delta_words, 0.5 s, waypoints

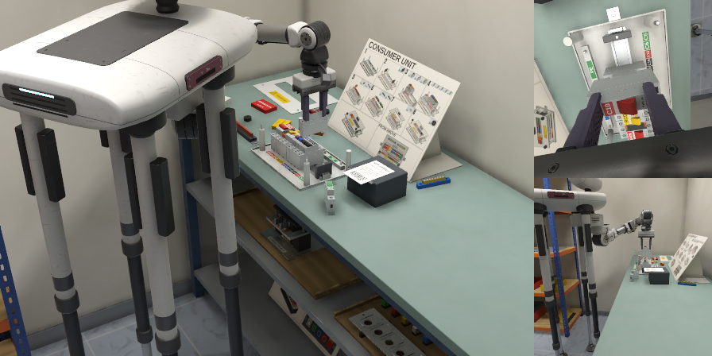R 106 896 1903, 0 100 0, -86 0 -52, 44. Base. Camera 1077, -1 50 87, 100 3 0

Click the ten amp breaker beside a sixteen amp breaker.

R right 1 down 52 near 1 cw 1 close 9 B500500500
